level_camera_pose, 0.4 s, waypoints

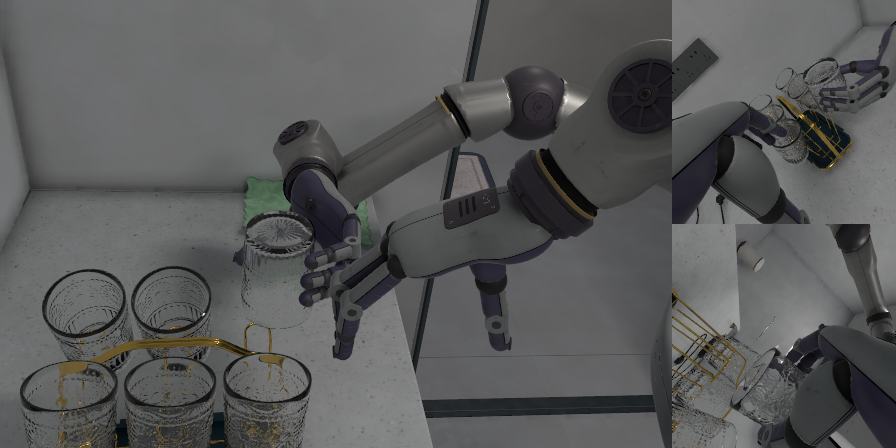R -25 454 563, -55 -8 -83, 84 1 -55, 66, tips 17 10 137, 26 93 138, 5 92 138, -15 90 134. L 102 396 429, 0 100 0, 100 0 -9, 106, tips 17 12 136, 28 -115 137, 6 -116 138, -18 -116 134. Camera 687, 4 57 82, 100 -7 0
R494614391445492417584501445066t500500500i500500500m500500500r500500500 L525599357500600500600500491106t500500500i500500500m500500500r500500500

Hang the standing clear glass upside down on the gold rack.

R490630387445492417584501445051t499528496i499486499m500491498r500496500
